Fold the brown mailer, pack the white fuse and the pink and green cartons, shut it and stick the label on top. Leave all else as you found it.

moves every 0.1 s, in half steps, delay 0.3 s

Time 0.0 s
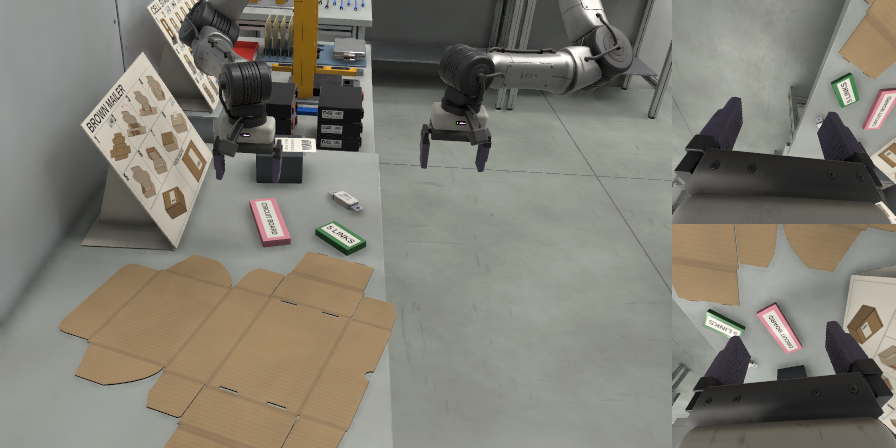C532 R469647522500600500400500504094e441602599 L563637523500600500400500504094e635595561

hold
R501500499
R508500497500502500500
R518498492500506497500e503498491
R529496489498512496500e502494483
R538492483498516496500e504494476
R550490479497518494500e508494469
R560490477498522493500e510490463
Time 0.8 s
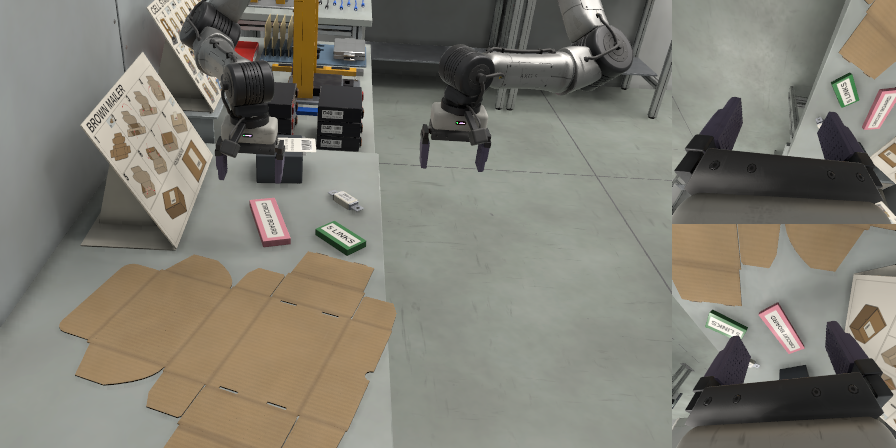C532 R472647521501600500400501507094e442602597 L564637523500600500400500504094e635595561

R566488477500526492500e511486459
R573486475500530492500e514484453
R579484478503534491500e514482450
R581482481503536491500e515478446
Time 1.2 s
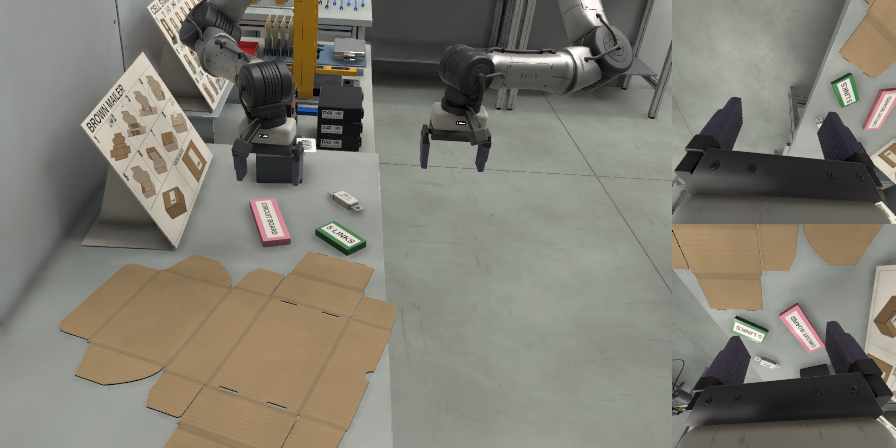C532 R483645517505600498402505521094e444600589 L563637523500600500400500504094e635595561

R580482482504538493500e514474444
R576482484505542494500e515470443
R572482488507544496500e517466444
R569482491506544497500e517462444
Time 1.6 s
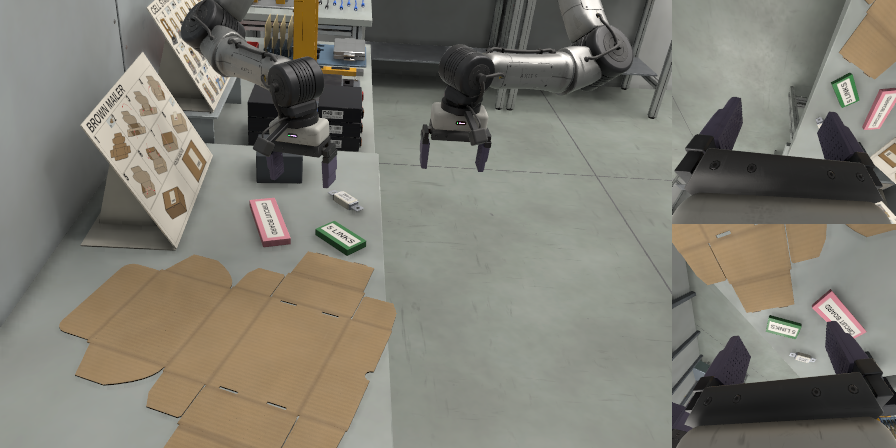C532 R497642513510600498410510542094e446597581 L563637523500600500400500504094e635595561

R561484494507546498500e515458446
R552486497507546501500e515458449
R544486497509546503500e514456450
R537490499507546504500e514456453
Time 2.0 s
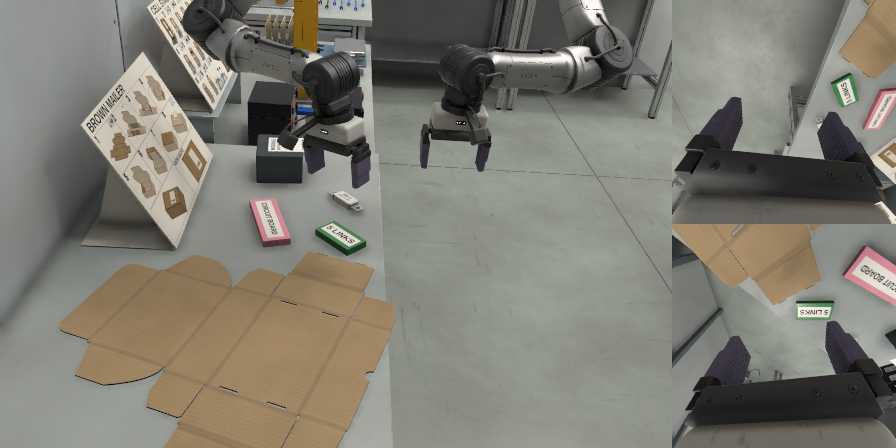C532 R514638510512599498430510571094e451588566 L563637522500600500400500504094e635595561

R527492498506546505500e513456457
R521492498504542507500e513456463
R516494498503538506500e512460467
R510496498502536507500e509462473
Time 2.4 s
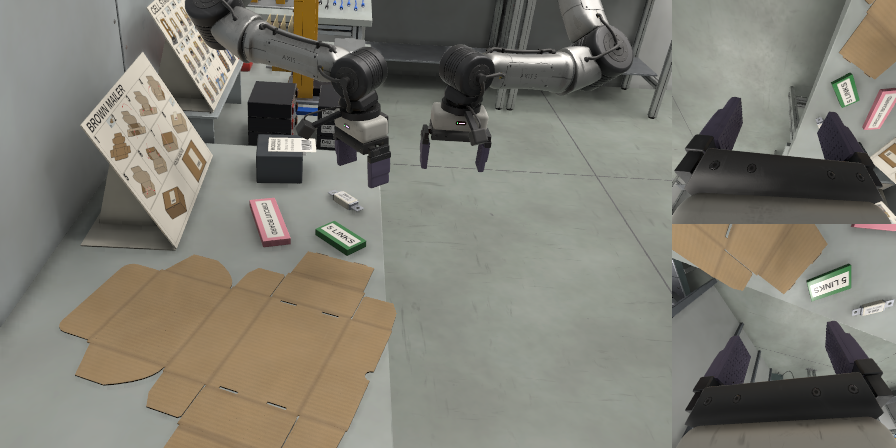C532 R523635509509600500458504591094e454578556 L563637523500600500400500504094e635595561

R503498500502534507500e508466477
R501496499500528506500e507472481
R499498499500522506500e504476484
R500500500502516504500
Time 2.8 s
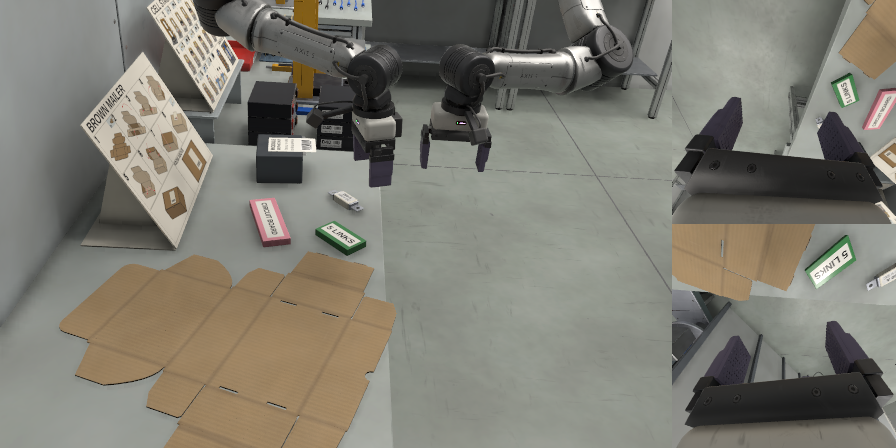C532 R526634509504600500484500599094e456570550 L563637523500600500400500504094e635595561

R499500499500512503500e504488493
hold
hold
hold
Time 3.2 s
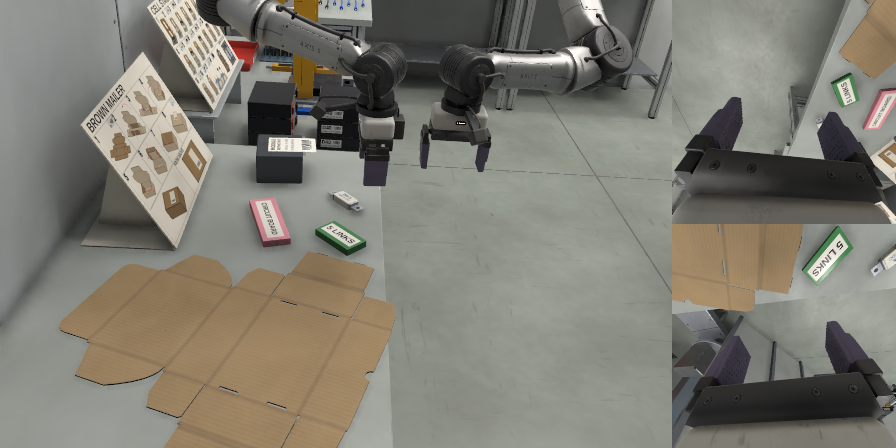C532 R526634509500600500500500600094e457567548 L563637523500600500400500504094e635595561

hold
R500498500500500500460 L524498451496520493460
R500498500500500500460 L549496401491542486460
R501498499500500500460 L564492374490550482460
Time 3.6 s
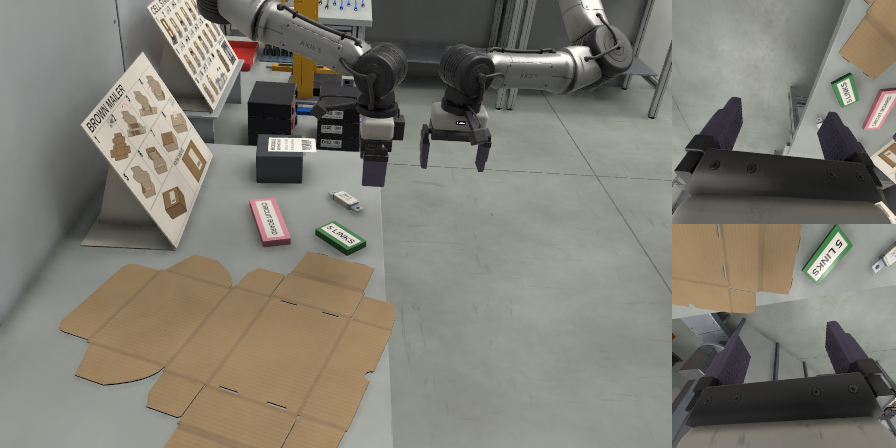C532 R526634509500600500501500600094e457566548 L563637523500600500400500504094e635595562

L561492376490550482460
R499500501500500500460 L559492379490550482460
R500500500500500500460 L560492378490550482460
R500498500500500500460 L561492376490552482460
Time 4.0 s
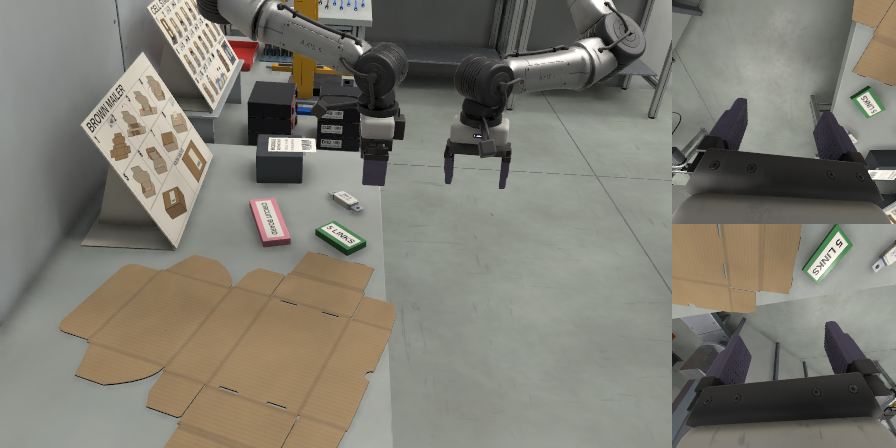C532 R526634509500600500501500600082e457566548 L575636500510599492407512535073e636585552

R500498500500500500460 L560492378490552482460
R499500501500500500460 L559492377490550482460
R500500500500500500460 L553492385488548483463
R500500500500500500463 L533494427491530489500
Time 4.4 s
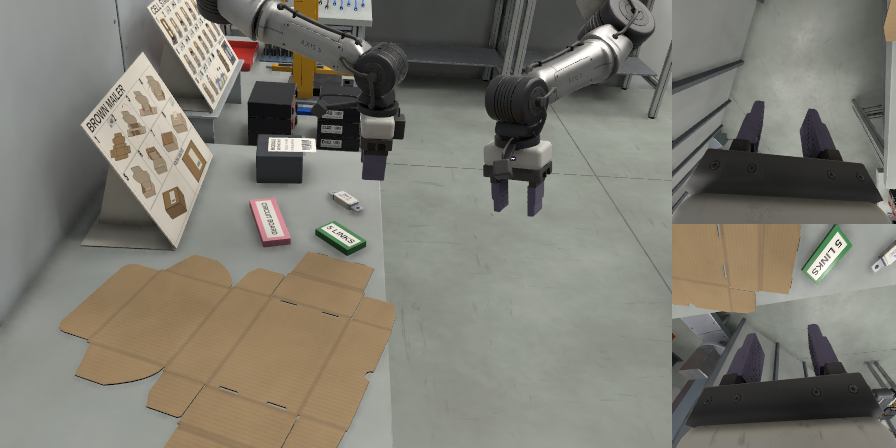C532 R526634509500600500501500600046e457566548 L587634474517596480429526565037e632575544

L513498474497512494500
hold
L499502501
hold
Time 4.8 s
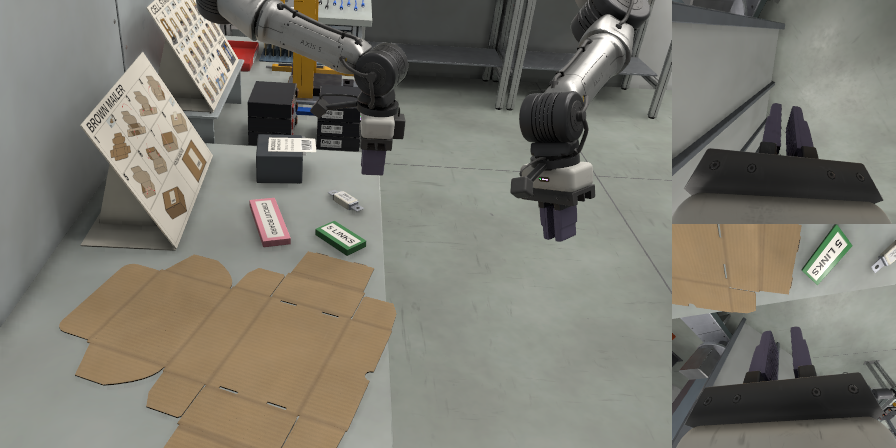C532 R526634509500600500501500600010e457566548 L595633458520594471447535577001e626570540

B500500499
B503500491
B508500475
B514500457
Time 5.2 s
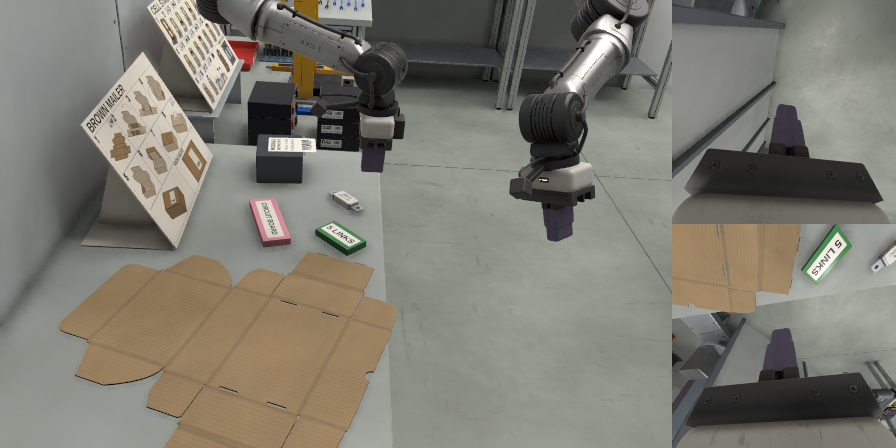C532 R525634509500600500501500600000e457566548 L595633458520594471447535577000e626570540

B519501443
B522502435
B522502432
B521503434
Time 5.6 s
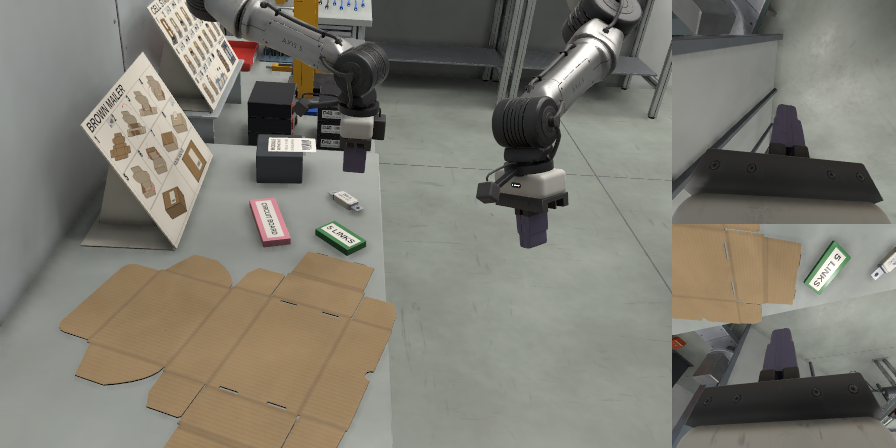C532 R512634508500600500512500599000e448566554 L575633450517594469456535583000e615570527

B518504443
B513503456
B508502472
hold
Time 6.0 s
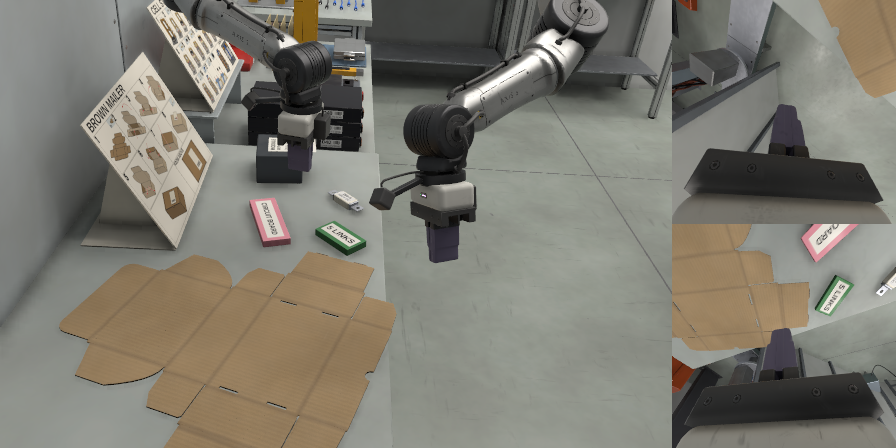C532 R489634508500600500531500595000e435566565 L540633439511594467473535590000e594570507

hold
hold
hold
hold
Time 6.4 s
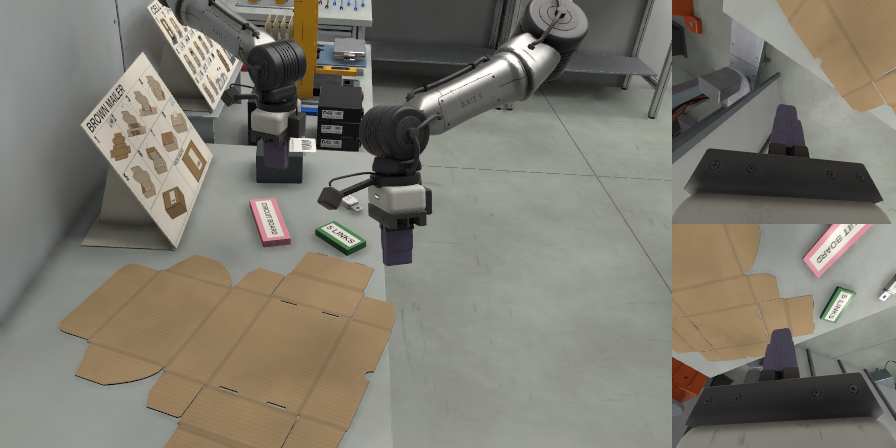C532 R484634509500600500536500593000e432566569 L531633438509594466477535591000e589570503

hold
hold
R500504500 L500504500
R500512500e500512500 L500512500e500512500
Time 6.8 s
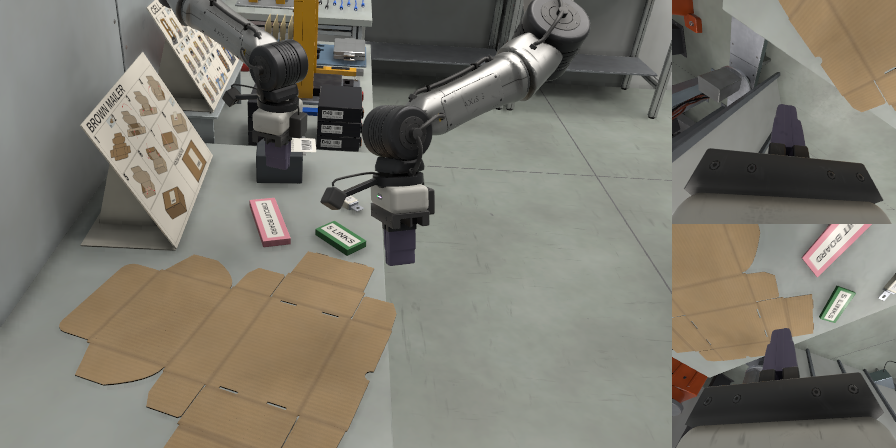C532 R484634509500600500535500594000e432566569 L532633438509594466477535591000e589570503

R500524500e500526500 L500524500e500526500
R500536500e500538500 L500536500e501538499
R500544500e500544500 L500544500e500544500
R500554500e501550501 L500554500e497548503
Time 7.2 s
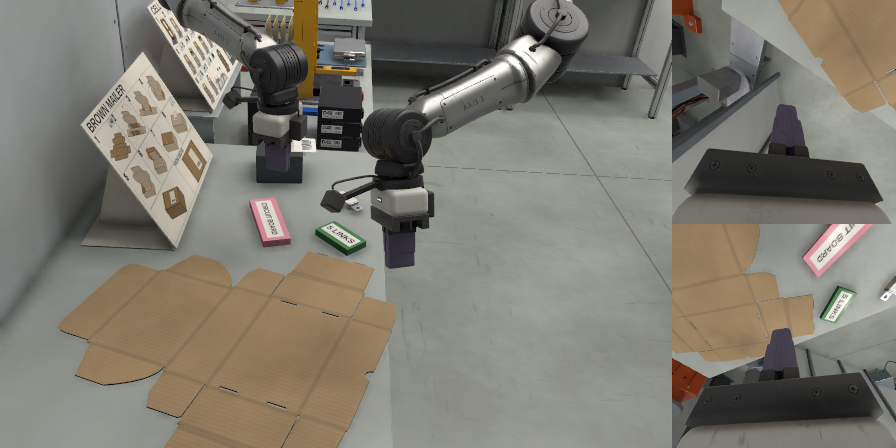C532 R484637509500600500535500594000e433569569 L531636438509594466477535591000e589573504

R501552501e501548501 L500552500e497546503
R501550501e501546501 L500550500e499546501
R500544500e500544500 L500544500e500544500
R499544499e500544500 L499544501e500544500
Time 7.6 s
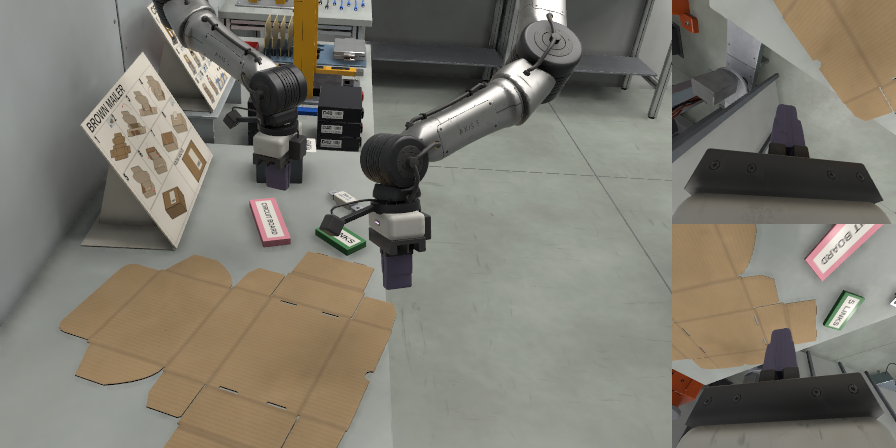C532 R484646509500600500535500593000e433576569 L532645438509594466477535591000e589580504

R500544500e500544500 L499544501e500544500
R500544500e500544500 L500544500e500544500
R500540500e499542501 L500540500e500542500
R500540500e500540500 L500540500e500542500
